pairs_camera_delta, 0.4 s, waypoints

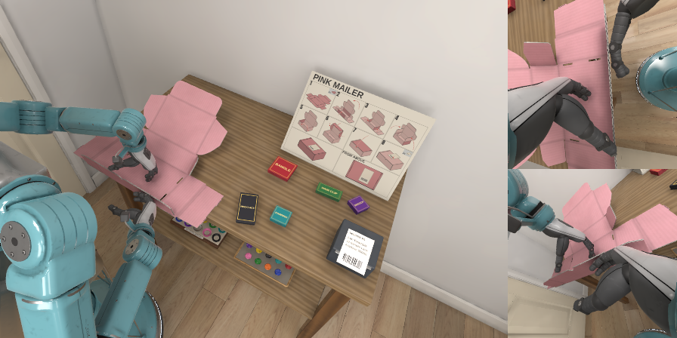R -371 96 893, -84 -30 45, 53 -33 78, 67, tips 15 5 125, 22 87 125, 3 87 125. L -391 13 979, -71 44 55, -69 -29 -66, 96, tips 15 12 123, 19 -108 122, 5 -106 125. Base. Camera 841, 8 -64 -76

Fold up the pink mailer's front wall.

R: position x=+14 y=-19 z=+10 rotation rx=+0.7 ry=+3.6 rz=-6.7 grip=+1 thumb thumb_x=+0 thumb_y=+0 thumb_z=+0 index index_x=+1 index_y=+0 index_z=+0 middle middle_x=+2 middle_y=+2 middle_z=+0 | L: position x=-12 y=+13 z=+11 rotation rx=+2.1 ry=+8.6 rz=-6.8 thumb thumb_x=+0 thumb_y=+0 thumb_z=+0 index index_x=+6 index_y=+7 index_z=+3 middle middle_x=-1 middle_y=+0 middle_z=+0 | base forward=+0 left=+0 turn_left=+0.0
